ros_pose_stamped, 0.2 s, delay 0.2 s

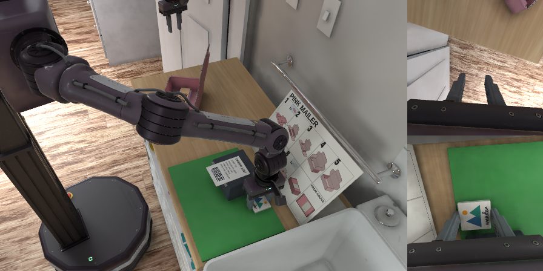R 480 -569 21, 0 0 -100, -99 16 1, 55. L 618 234 178, -1 -5 -100, -100 -3 2, 34. Base. Camera 68 -919 885, 35 58 -74, 86 -52 0
right_pose: {position: {x: 0.4797, y: -0.5688, z: 0.0212}, orientation: {x: 0.649, y: -0.761, z: -0.003, w: 0.000}}
right_gripper: {position: 0.0546}
left_pose: {position: {x: 0.6180, y: 0.2338, z: 0.1783}, orientation: {x: 0.719, y: -0.695, z: 0.013, w: 0.024}}
left_gripper: {position: 0.0342}
base: {forward: 0.0000, left: 0.0000, turn_left: 0.000}

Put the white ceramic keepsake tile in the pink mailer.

right_pose: {position: {x: 0.4793, y: -0.5689, z: 0.0278}, orientation: {x: 0.649, y: -0.761, z: -0.002, w: -0.001}}
right_gripper: {position: 0.0440}
left_pose: {position: {x: 0.6179, y: 0.2338, z: 0.1784}, orientation: {x: 0.718, y: -0.695, z: 0.013, w: 0.024}}
base: {forward: 0.0000, left: 0.0002, turn_left: 0.000}
